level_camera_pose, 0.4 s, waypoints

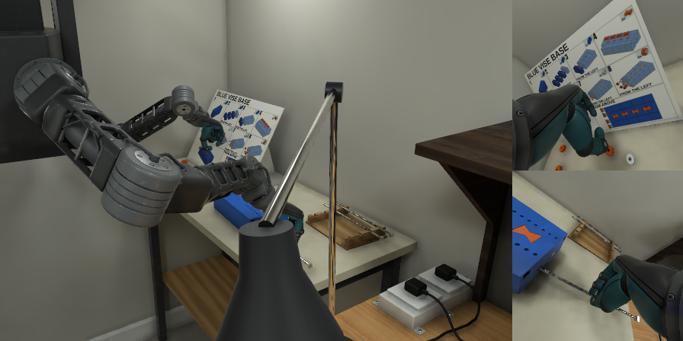R 71 559 1009, 3 100 -6, 93 -1 36, 0, tips 15 38 124, 24 52 126, 7 54 124, -10 43 56. L -145 475 1508, 5 100 7, -55 9 -83, 14, tips 18 -27 106, 17 -68 107, 6 -43 75, -10 -40 66. Base. Camera 595, 0 34 94, 100 0 0
R518640502503600494593499536000t500500500i500500500m500500500r500500500 L464619627505600507445509417014t500500500i500500500m500500500r500500500 B500500500

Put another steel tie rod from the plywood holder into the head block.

R518641503502600497592499538000t504518493i497489495m499493497r500499501
